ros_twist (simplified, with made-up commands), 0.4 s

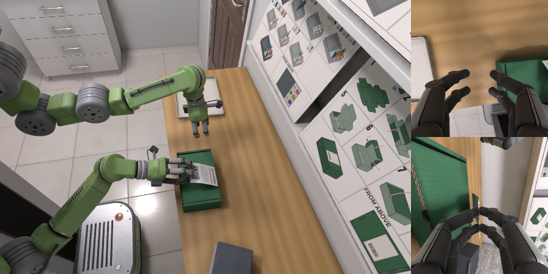R 540 1 137, 94 -3 -34, 34 -1 94, 0, tips 18 -6 145, 18 5 146, -18 5 146, -18 -6 146. L 614 188 124, 17 -3 -99, -17 -98 0, 36, tips 18 26 147, 18 -26 147, -18 -25 146, -18 26 146. Base. Camera 489 -375 862, 14 57 -81, 98 -19 4

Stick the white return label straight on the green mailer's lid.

right_twist: {linear: {x: -0.015, y: 0.000, z: -0.051}, angular: {x: 0.00, y: 0.05, z: 0.00}}
right_gripper: {position: 0.000}
right_thumb: {thumb_x: 0.000, thumb_y: 0.000, thumb_z: 0.000}
right_index: {index_x: 0.000, index_y: 0.000, index_z: 0.000}
right_middle: {middle_x: 0.000, middle_y: 0.000, middle_z: 0.000}
right_ring: {ring_x: 0.000, ring_y: 0.000, ring_z: 0.000}
left_twist: {linear: {x: -0.009, y: -0.146, z: 0.003}, angular: {x: 0.02, y: 0.32, z: 0.14}}
left_gripper: {position: 0.036}
left_thumb: {thumb_x: 0.000, thumb_y: 0.000, thumb_z: 0.000}
left_index: {index_x: 0.000, index_y: 0.000, index_z: 0.000}
left_middle: {middle_x: 0.000, middle_y: 0.000, middle_z: 0.000}
left_ring: {ring_x: 0.000, ring_y: 0.000, ring_z: 0.000}
cmd_vel: {linear: {x: 0.000, y: 0.000}, angular: {z: 0.000}}
